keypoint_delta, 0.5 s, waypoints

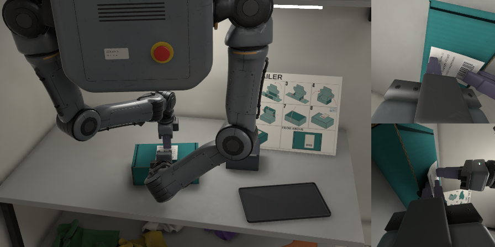R -96 898 1324, 0 31 95, 0 -95 31, 10. L -96 901 1414, 0 98 19, 1 19 -98, 0. Base. Camera 994, -2 50 87, 100 3 0

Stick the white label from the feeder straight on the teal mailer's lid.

R499499492502504499502495502 L499504499501501500500501500 B500500500
